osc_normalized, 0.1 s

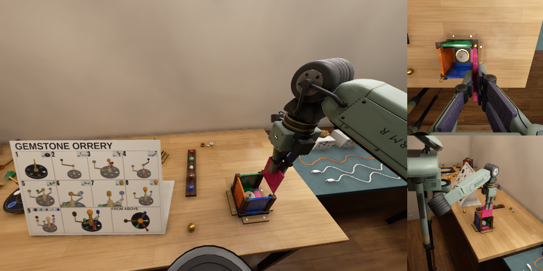R 515 -176 193, 0 0 -100, 21 -98 0, 5. Base. Camera 242 9 512, 78 8 -62, 10 -99 0

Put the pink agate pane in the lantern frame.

[0.000, 0.000, -0.012, 0.000, 0.000, 0.000, 1.00, 0.000, 0.000, 0.000]
